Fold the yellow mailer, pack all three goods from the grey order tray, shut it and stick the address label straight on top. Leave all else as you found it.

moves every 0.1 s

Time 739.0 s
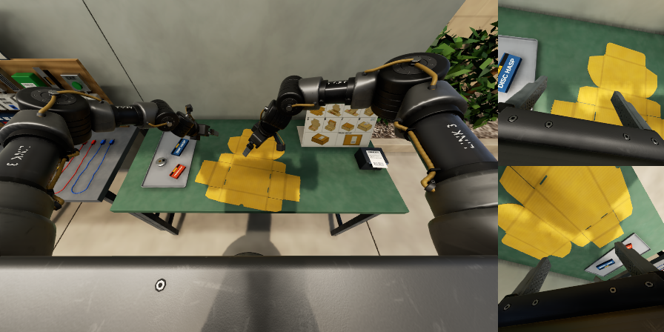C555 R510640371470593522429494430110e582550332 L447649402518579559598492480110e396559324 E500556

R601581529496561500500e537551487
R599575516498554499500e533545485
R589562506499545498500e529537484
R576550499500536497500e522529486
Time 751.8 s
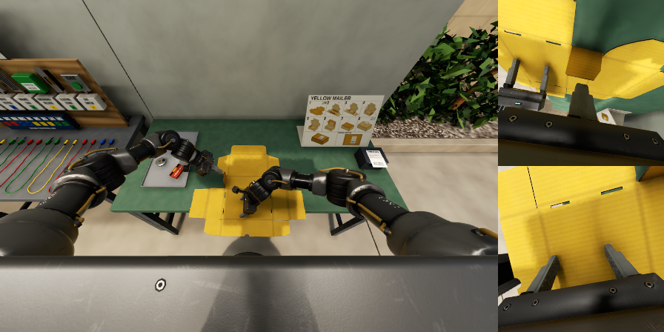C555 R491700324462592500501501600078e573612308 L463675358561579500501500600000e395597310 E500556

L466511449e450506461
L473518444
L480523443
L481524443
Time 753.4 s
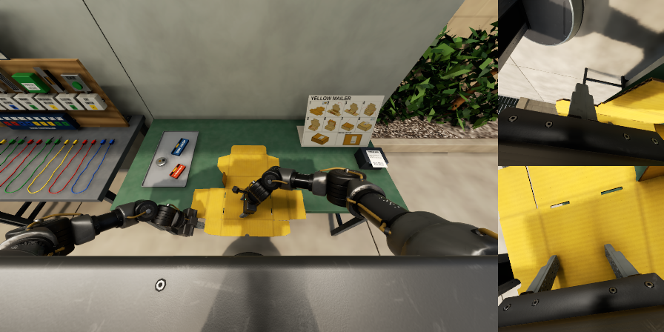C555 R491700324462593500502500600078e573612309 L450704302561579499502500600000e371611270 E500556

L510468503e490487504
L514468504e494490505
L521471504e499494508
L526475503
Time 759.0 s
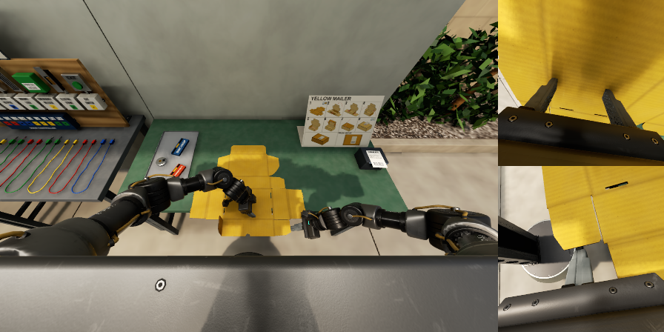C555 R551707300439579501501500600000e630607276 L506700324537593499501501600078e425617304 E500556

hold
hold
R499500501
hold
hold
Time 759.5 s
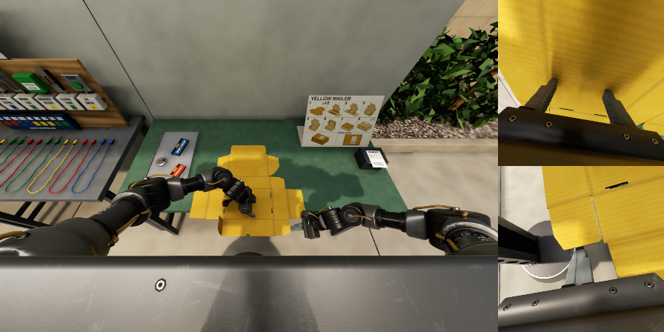C555 R551707300439579501501500600000e630607276 L506700324537593499501500600078e425617304 E500556

R500500501
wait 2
R494500502
R489498504500499500500
R488488504
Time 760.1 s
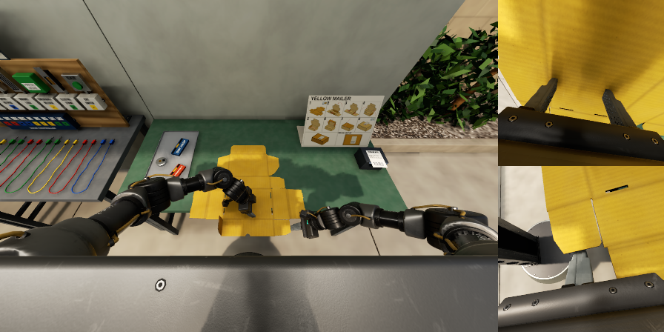C555 R549707301439579500501500600000e629608277 L506700324537593499501500600078e425617304 E500556

R492476503
R490469503e509486506
R486468504e506487509
R479471505
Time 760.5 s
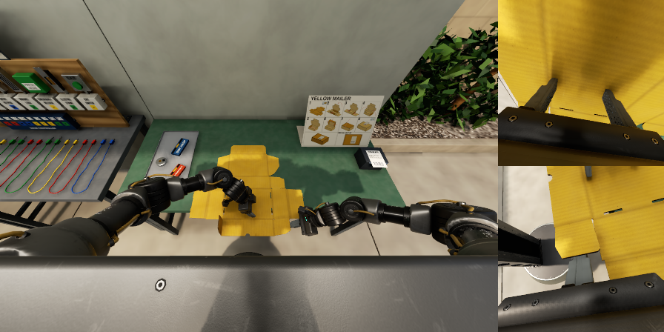C555 R545697302439579500500500600000e631603279 L506700324537593499501500600078e425616304 E500556

R474474504
R468480502
R464486499
R461495497
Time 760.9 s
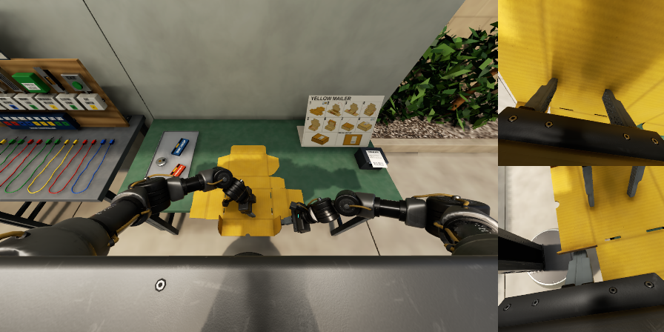C555 R534689302439579500500500600000e628604283 L506700324537593499501500600078e425616304 E500556

R461504496
R464513496
R469520497
R476522498
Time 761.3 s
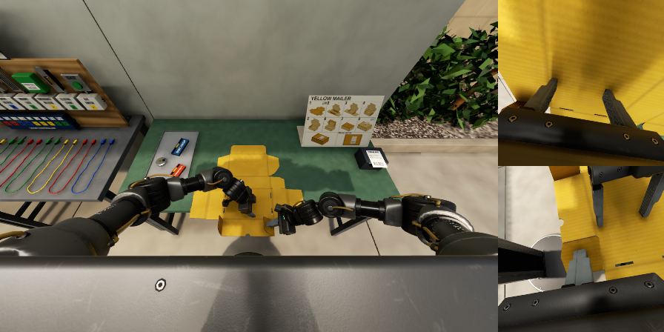C555 R520692301439579500500500600000e618611286 L506700324537593499501500600078e425616304 E500556

R483522500
R489519501
R493516502e489507502
R496510502
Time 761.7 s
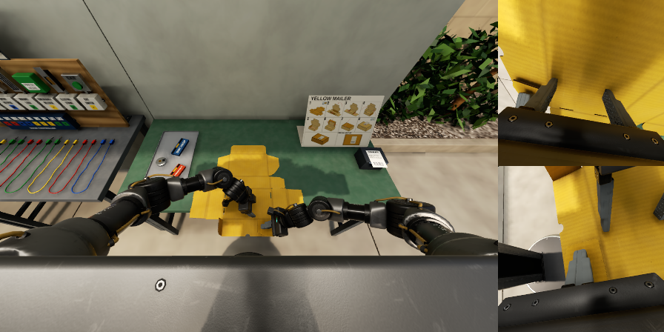C555 R516699301439579500500500600000e612616286 L506700324537593499501500600078e425616304 E500556

R499503502
R508488502
R519473502
R529463502
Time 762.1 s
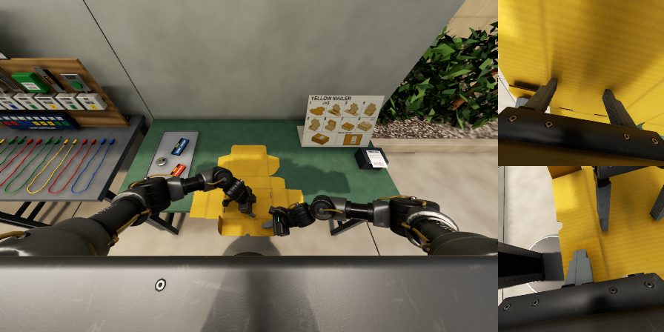C555 R518695301439579500500500600000e616613286 L507700324538593499501501600078e426616304 E500556

R531458501
R530458501
R528461498
R520478483500499494500e517481499 L500506498
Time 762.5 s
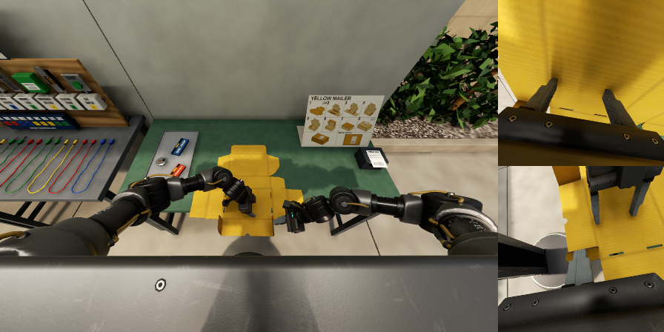C555 R529680301439579501501500600000e628602285 L506700324537593499501500600078e425616304 E500556

R512499467499499487500 L500508498
R504517461500500483500
R500527467500500482500
R495537481500500481500
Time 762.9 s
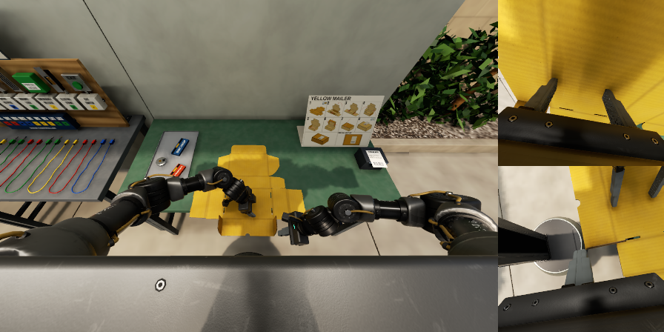C555 R532683288455589501500500600000e626605286 L506700324538593499501500600078e425617304 E500556

R493542495499500481500
R494532507500500485500
R498517512500500489500
R501495514500500494500
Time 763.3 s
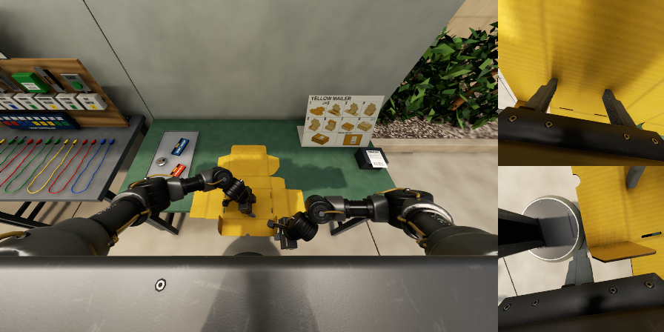C555 R530695288473596500500500600000e611612292 L507700324538593499501500600078e425617304 E500556

R501481513
R500473516
R500473520e496480522
R500476526
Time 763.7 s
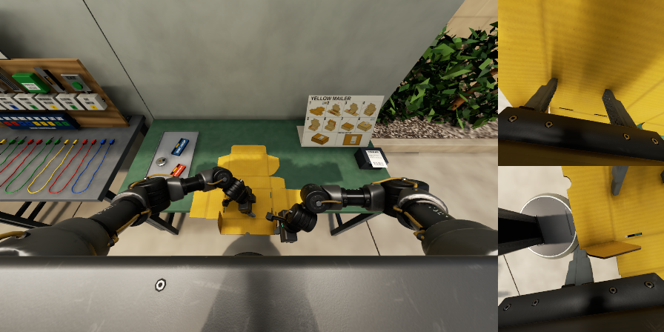C555 R530687293476597500500500600000e608607300 L506700324538593499501500600078e425617304 E500556

R500479530
R500484534
R501489536
R501495537
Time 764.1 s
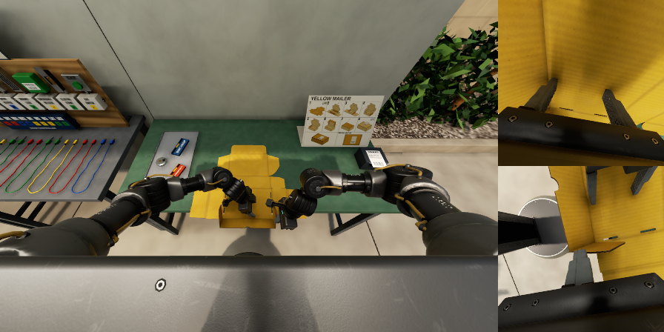C555 R530681304476597500500500600000e608601306 L506700324538593499501500600078e425617304 E500556

R501498532
R500496509
R501489487
R506478481
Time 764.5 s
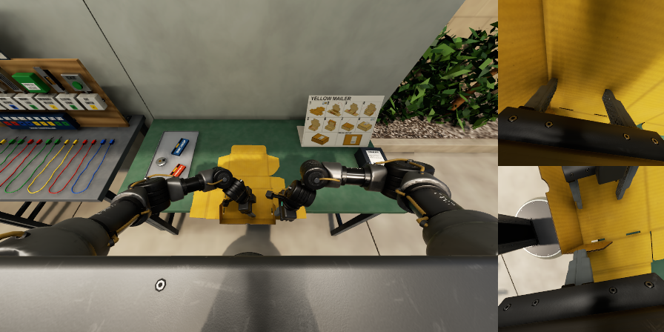C555 R530678308476597500500500600000e607599307 L506700324538593499501500600078e425617304 E500556

R513472492
R523478516500500504500 L500506498
R531491534499500507500 L500505498
R534502547499500510500e541483479
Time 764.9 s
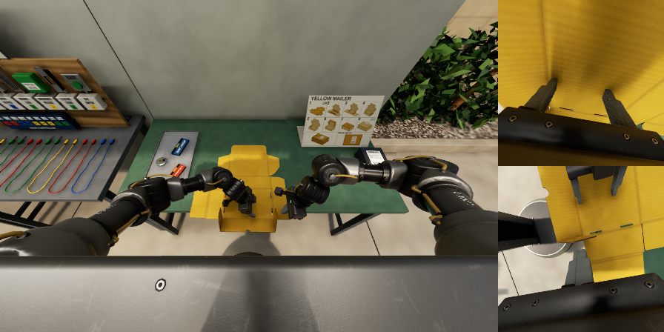C555 R538670311472596500500500600000e617593305 L507700324538593499501500600078e425617304 E500556

R530508550500500510500
R523512553501500510500
R518515555500500510500 L500505499499500500500
R515517556500500510500 L501505499505500500500
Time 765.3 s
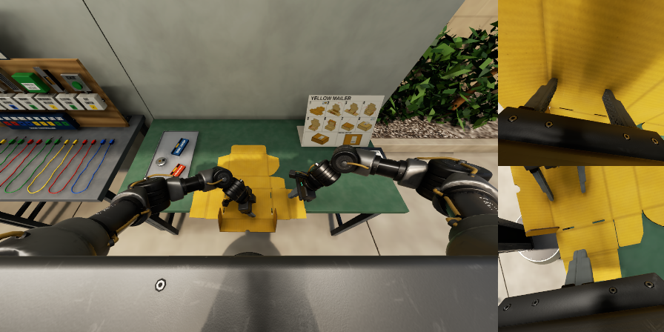C555 R547674330460592500500500600000e624589301 L506700324537593499501500600078e425616304 E500556

R515518556500500510500 L501505499512499500500e489505492
R515518555501500510500 L501505499517499500500
R514520554501501510500 L500506499518499500500
R509528546500501510500 L501507499517499500500
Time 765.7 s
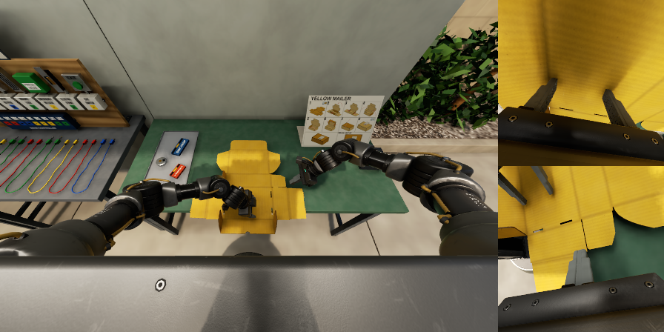C555 R553681351448585500500500600000e617592306 L506699324537591517501482598078e420618301 E500556

R502536536500501509500 L500508500515499500500
R497536521500500507500 L500508500510499500500
R494530509501500505500
R490519502
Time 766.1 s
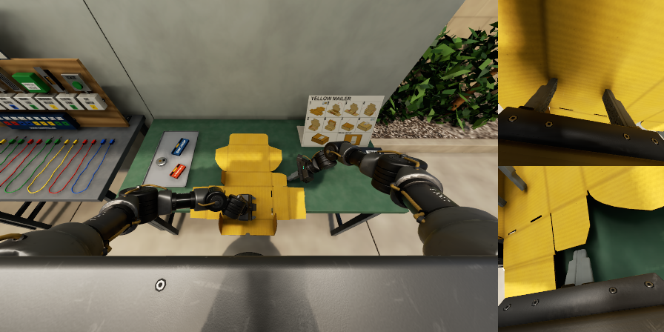C555 R552693360439579500500500600000e602598311 L507699323537588530501468595078e417620298 E500556

R485509501 L501509501499500500500
R485498500 L501509501495500500500
R490493498 L501509501489500500500
R490490499 L501509502485499500500
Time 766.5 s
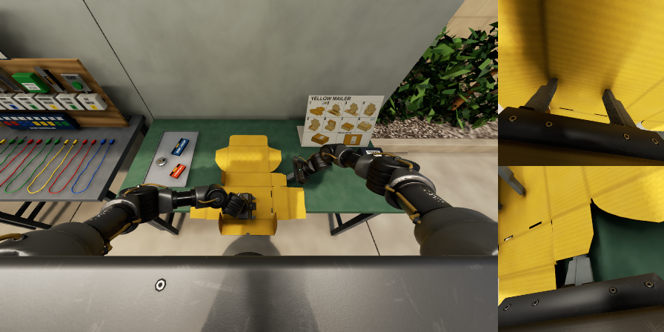C555 R548694360439579501500499600000e601599311 L506699324538589526501472596078e418620299 E500556

R486492500499500501500 L501509502483499500500
R479495503 L500508501482499500500
R474498505 L500507501483500500500
R468495505 L500506500488500500500
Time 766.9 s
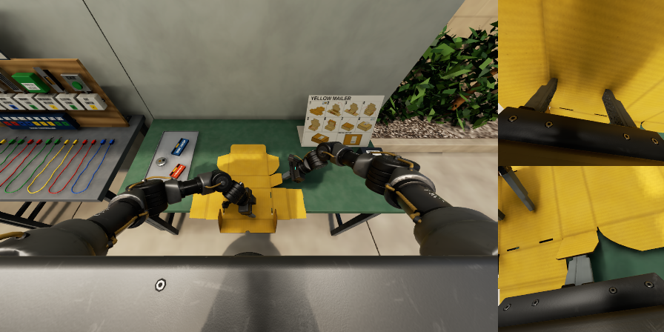C555 R541691360438579500500500600000e599599311 L506700324537593502501498600078e424617303 E500556

R465491503
R461493501
R461500501
R464510501
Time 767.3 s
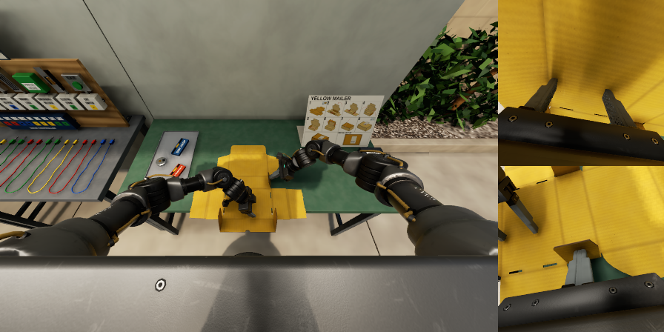C555 R527689361438579500500500600000e592600314 L506700324538593499500501600078e425617304 E500556

R469516501
R476518500
R483518500
R490514501
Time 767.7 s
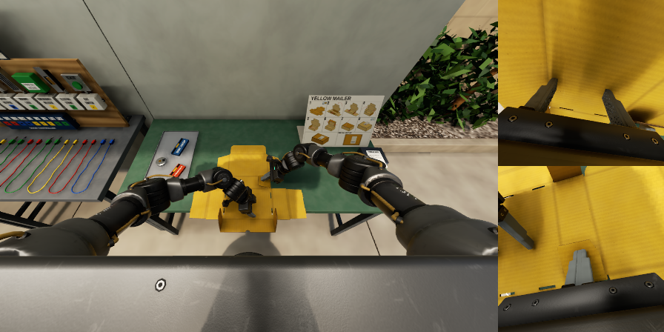C555 R518694361438579500500500600000e581603314 L506700324538593499500501600078e425617303 E500556

R494511501
R498506501
hold
hold
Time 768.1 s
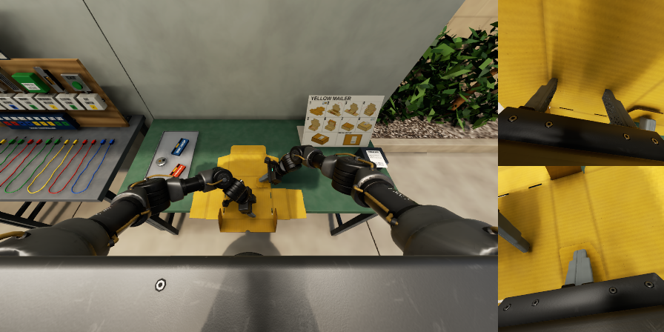C555 R515697361438579500500500600000e577604314 L506700324538593499500501600078e425617303 E500556

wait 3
R500502501
hold
hold
R499504501
R500503501
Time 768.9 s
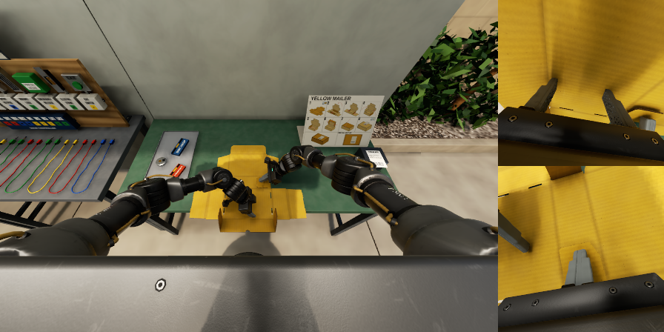C555 R515697361438579500500500600000e576604315 L506700324538593499500501600078e425617304 E500556

R509490501
R519475501e542487500
R528462501
R530458500
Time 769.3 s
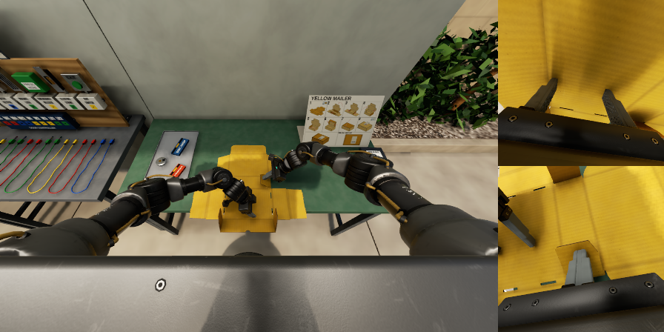C555 R521690361439579500500500600000e589601314 L507700324538593499500501600078e425617303 E500556

R530458500
R527461501500500498540
R517478499499500488540
R505495498499500477540
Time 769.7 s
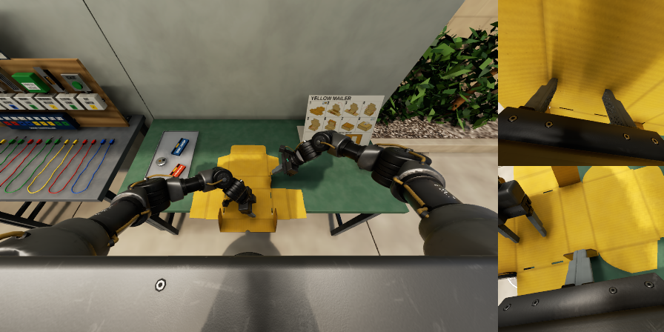C555 R531676361443582501501500600003e602593314 L506700324538593499500501600078e425617304 E500556

R497507497499499469540
R496508498500499466540
R496507498500500465540
R498505497500500467540
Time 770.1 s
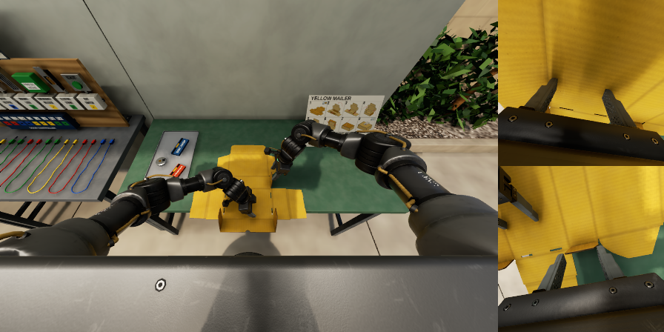C555 R530678359480598500500500600061e587587323 L507700324538593499500501600078e425617303 E500556

R499503499500500477537
hold
hold
hold
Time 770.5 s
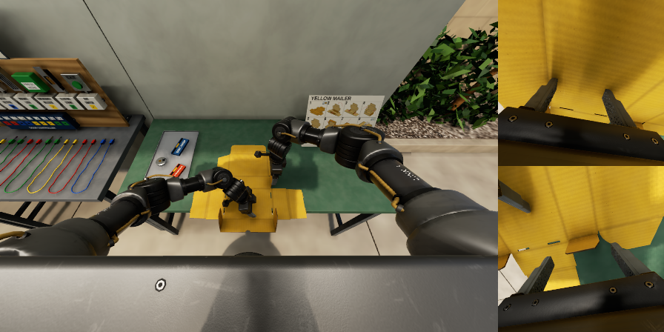C555 R530678359500600500500500600098e575585326 L507700324538593499500501600078e425617303 E500556

hold
R499516500 L500507500
R498532500 L500508500
R499543499
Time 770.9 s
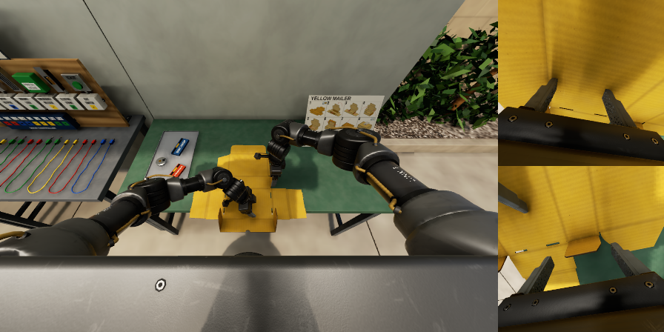C555 R530684359500600500500500600098e572588325 L507700324538593499500501600078e425617304 E500556

R499541501
R500530498
R500516495
R501498494
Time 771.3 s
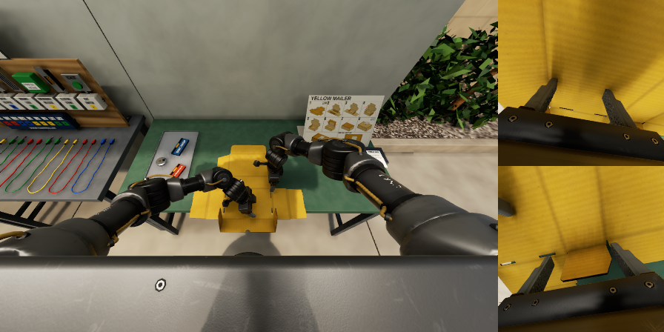C555 R530695358500600500500500600098e567594322 L507700324538593499500500600078e425617304 E500556

R501487492e516492504
R500480490
R500479486
R500481481
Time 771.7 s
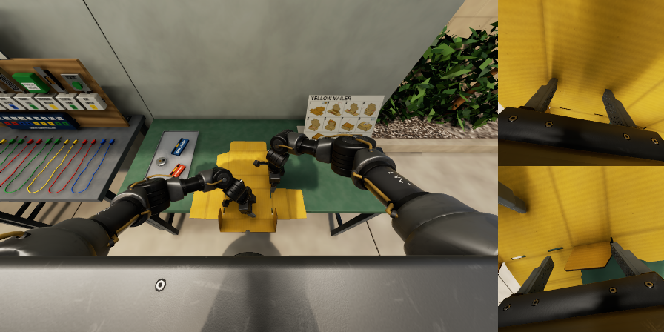C555 R530689354500600501500499600099e574591323 L506700324538593499500501600078e425617303 E500556

R500483478500500500500
R499486474500501500500
R499489472499503500500
R495492469498511500500e508498499
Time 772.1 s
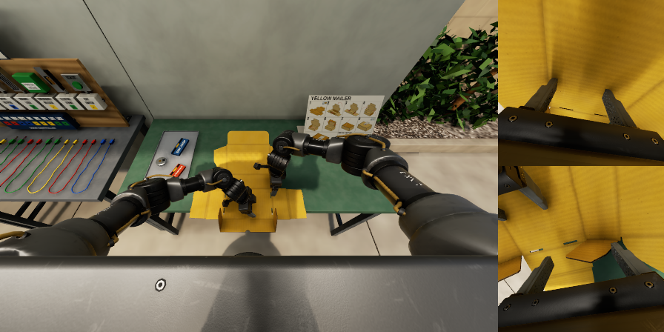C555 R529682346500600503502497600099e581590323 L506700324538593499500500600078e425617304 E500556

R492497468498519500500e501495502
R489502468498524501500e497497502
R490505470498523501500e496505499
R494506480498516501500
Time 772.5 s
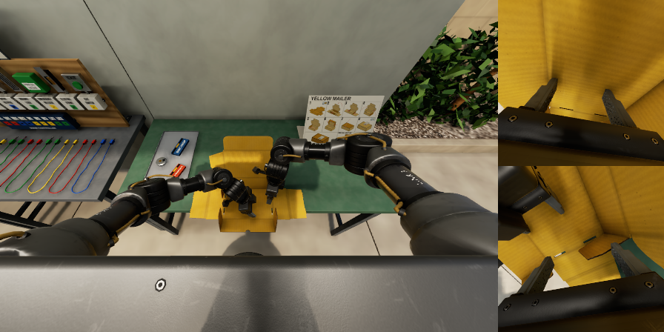C555 R526681335500600503528497596098e581590323 L507700324538593499500500600078e425617304 E500556

hold
hold
hold
hold
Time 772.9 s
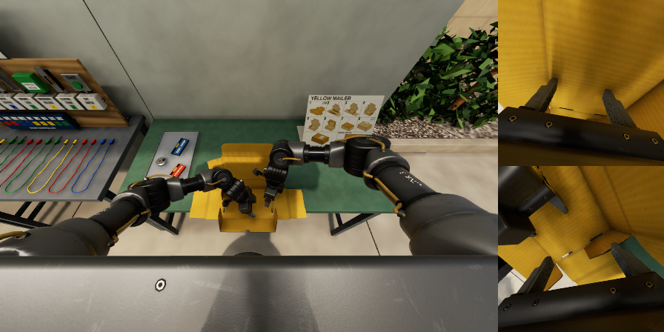C555 R525682333500600503534498594098e581591322 L506699324538593499500500600078e425617304 E500556

R500505496
R500507492
R501509490
R501509491 L500507500
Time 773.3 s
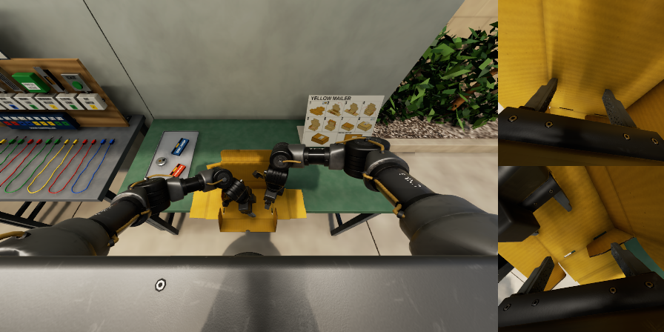C555 R525683330500600503534497594098e581592322 L506699324538593499500500600078e425617304 E500556

R500509493 L500501500
R500509496 L500491499498499500460
L501472499500493497460
R500508497497500500500 L501455495502487494460e473496497
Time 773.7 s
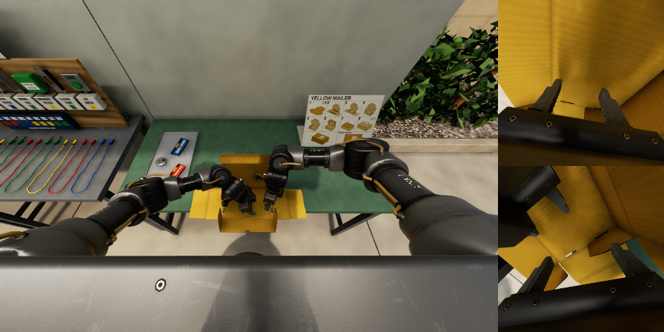C555 R525683329500600505534496594098e581593321 L506693323540592501495501600057e423616303 E500556

L499458479503484492460
L498470462503483492460
L498485448503483491463
L498491445503482491500
